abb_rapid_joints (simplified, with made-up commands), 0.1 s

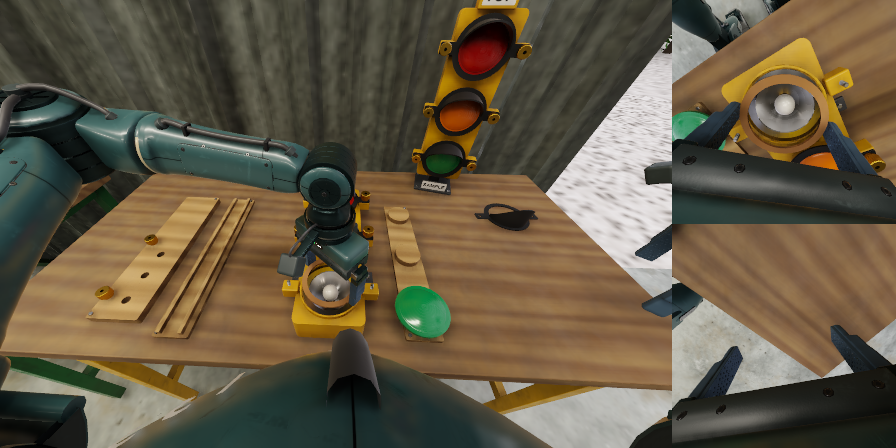R joints 124 95 -107 116 -84 107 -30, 320 -449 1023, -1 1 -100, 79 -61 -1, 110. L joints 100 21 -98 117 97 -83 52, 338 26 955, 0 0 -100, 67 75 0, 103. Torso joints 374. Base. Head 3 44. Camera 111 4 1306, 72 4 -69, 5 -100 0
T_ROB_R: MoveAbsJ [124.2,94.7,-106.5,115.6,-84.2,107.1,-30.1], v10, fine, tool0;
T_ROB_R: g_MoveTo 109.8;
T_ROB_L: MoveAbsJ [100.4,21.3,-97.5,116.7,97.3,-82.5,52.5], v10, fine, tool0;
T_ROB_L: g_MoveTo 103.2;
Set_torso [374.5];
Set_base [0.0,0.0,0.0];
Set_head [3.0,43.9];

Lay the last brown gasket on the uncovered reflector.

T_ROB_L: MoveAbsJ [100.2,21.5,-97.7,116.9,96.9,-82.3,52.4], v10, fine, tool0;
T_ROB_L: g_MoveTo 100.2;
